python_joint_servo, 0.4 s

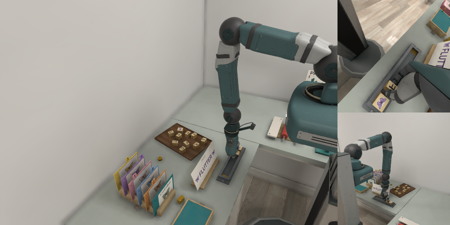R joints 4 72 119 -8 -91, 335 -55 32, -8 -60 -80, 2 80 -60, 6, tips 15 33 124, 15 63 125, 7 45 63. Torso joints 868. Camera 146 840 847, 45 -71 -54, -86 -50 -6
arm.servo_j([0.075, 1.255, 2.074, -0.135, -1.586])
arm.gripper.move(0.006)
arm.move_thumb(0.015, 0.033, 0.124)
arm.move_index(0.015, 0.063, 0.125)
arm.move_middle(0.007, 0.045, 0.063)
torso.move(0.868)

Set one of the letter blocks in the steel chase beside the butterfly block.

arm.servo_j([0.076, 1.241, 2.085, -0.132, -1.586])
arm.gripper.move(0.012)
arm.move_thumb(0.015, 0.028, 0.124)
arm.move_index(0.015, 0.068, 0.125)
